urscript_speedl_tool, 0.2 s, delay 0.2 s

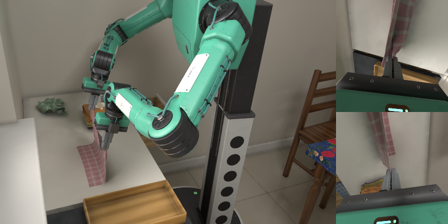R -276 661 1188, -25 96 -11, -89 -28 -37, 2. L -182 689 964, -25 96 -10, 89 27 36, 2. Base. Camera 1633, 3 49 87, 100 -7 0

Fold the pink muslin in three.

speedl(in_tool([0.004, -0.097, 0.056, 0.05, 0.01, 0.00]), a=5) # right
rq_move(248) # right
speedl(in_tool([-0.005, 0.096, 0.056, -0.04, -0.02, -0.03]), a=5) # left
rq_move(255) # left
set_base([0.000, 0.000, 0.00])
